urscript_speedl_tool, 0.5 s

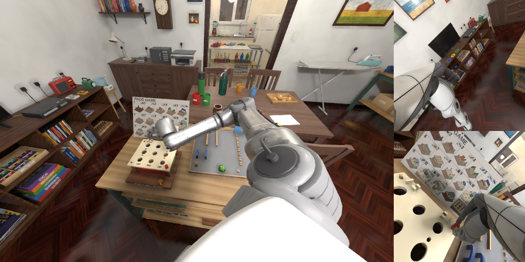R -135 581 544, 8 100 0, 0 0 100, 3, tips 16 37 134, 17 63 135, 7 48 72, -11 36 71. L -511 227 -142, 0 100 0, 84 -1 -55, 104, tips 9 10 133, 25 -112 135, 6 -113 135, -11 -113 131. Base. Head -42 42. Camera 719, 0 67 74, 100 0 0

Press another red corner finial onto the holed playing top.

speedl(in_tool([-0.001, 0.001, -0.014, 0.00, 0.00, 0.00]), a=5) # right
rq_move(255) # right
set_thumb([0.000, 0.000, 0.000]) # right
set_index([0.000, 0.000, 0.000]) # right
set_middle([0.000, 0.000, 0.000]) # right
set_ring([0.000, 0.000, 0.000]) # right
speedl(in_tool([0.000, 0.000, 0.000, 0.00, 0.00, 0.00]), a=5) # left
rq_move(0) # left
set_thumb([0.000, 0.000, 0.000]) # left
set_index([0.000, 0.000, 0.000]) # left
set_middle([0.000, 0.000, 0.000]) # left
set_ring([0.000, 0.000, 0.000]) # left
set_base([0.000, 0.000, 0.000])
set_head([0.00, 0.00])
